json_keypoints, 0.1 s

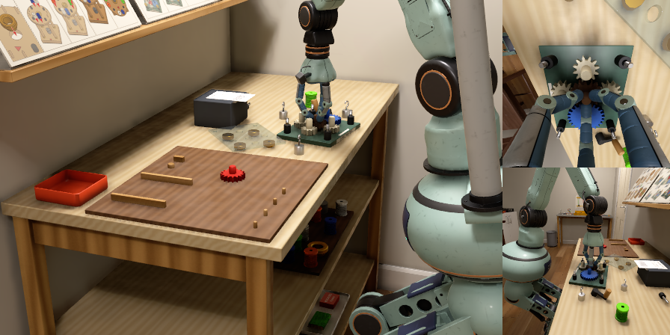R 305 -243 55, -1 0 -100, 75 -66 0, 11, tips 0 -14 147, 12 7 146, -12 7 147. Base. Camera -100 1387 554, 32 -88 -36, -94 -33 -1
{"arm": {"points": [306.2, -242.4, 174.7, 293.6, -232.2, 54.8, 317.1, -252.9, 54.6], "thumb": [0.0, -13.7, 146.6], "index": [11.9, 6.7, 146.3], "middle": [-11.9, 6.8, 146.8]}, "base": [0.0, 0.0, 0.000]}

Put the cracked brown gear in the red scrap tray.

{"arm": {"points": [307.6, -240.0, 195.6, 299.2, -233.7, 75.7, 314.2, -247.0, 75.6], "thumb": [0.0, -8.5, 144.2], "index": [4.4, 3.0, 142.4], "middle": [-3.9, 1.8, 141.8]}, "base": [-0.1, 0.1, 0.000]}
